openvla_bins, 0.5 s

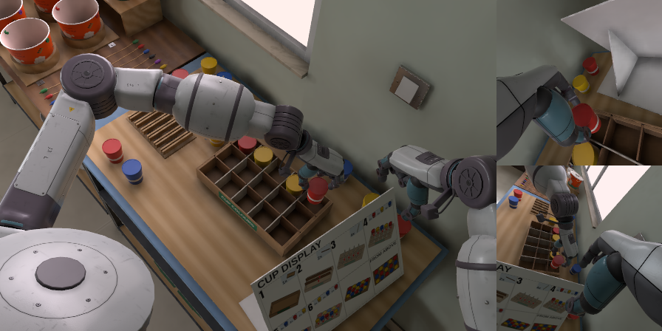R 304 58 900, -3 54 84, -37 -79 50, 48, tips 22 11 153, 22 104 155, 8 55 93. L 193 52 1186, -2 54 84, -100 -2 -2, 31, tips 22 -22 153, 22 -93 155, 9 -55 82. Camera 1169, 2 -54 -84

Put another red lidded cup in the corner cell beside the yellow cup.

128 128 128 128 128 128 103 128 128 128 128 128 128 128 128 128 127 153 166 128 128 128 35 128 128 128 128 128 128 128 128 128
